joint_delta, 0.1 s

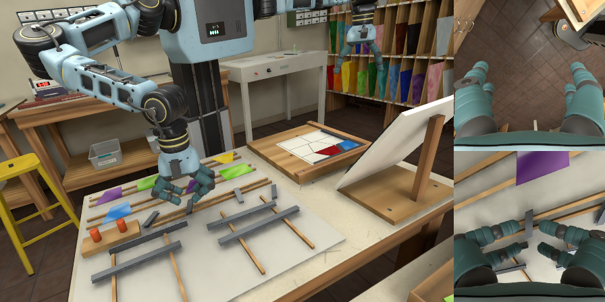R joints 34 77 -62 108 70 -69 -23, 385 -372 881, 0 0 -100, 58 82 0, 22, tips 19 -19 109, 19 19 109, -19 19 109, -19 -19 109. L joints 90 81 -95 120 -92 86 -111, 396 336 1040, 0 0 -100, -86 -51 0, 112, tips 19 66 131, 19 -66 131, -19 -66 131, -19 66 131. Torso joints 797. Base. Camera 818 -554 1211, -74 52 -43, 62 77 -13

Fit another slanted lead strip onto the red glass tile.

R488489493483491522500499t500500500i500500500m500500500r500500500 B500500500
